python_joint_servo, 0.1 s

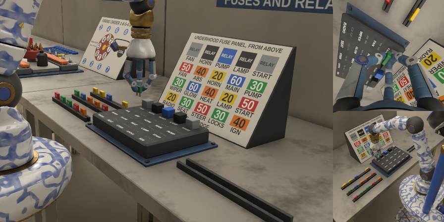R joints -7 18 4 101 -1 63 12, 486 83 992, -2 0 -100, 100 0 -2, 4, tips 0 -14 146, 7 5 144, -6 5 144. Torso joints 496. Base. Camera -113 -846 1258, 58 76 -29, 80 -60 3
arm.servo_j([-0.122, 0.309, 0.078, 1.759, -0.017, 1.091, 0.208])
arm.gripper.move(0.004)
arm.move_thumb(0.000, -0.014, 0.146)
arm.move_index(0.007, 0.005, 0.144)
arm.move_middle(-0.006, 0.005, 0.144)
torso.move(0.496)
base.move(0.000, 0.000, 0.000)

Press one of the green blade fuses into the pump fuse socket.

arm.servo_j([-0.039, 0.281, 0.045, 1.799, -0.014, 1.086, 0.092])
arm.gripper.move(0.000)
arm.move_thumb(0.000, 0.004, 0.136)
arm.move_index(0.000, -0.008, 0.137)
arm.move_middle(0.000, -0.009, 0.137)
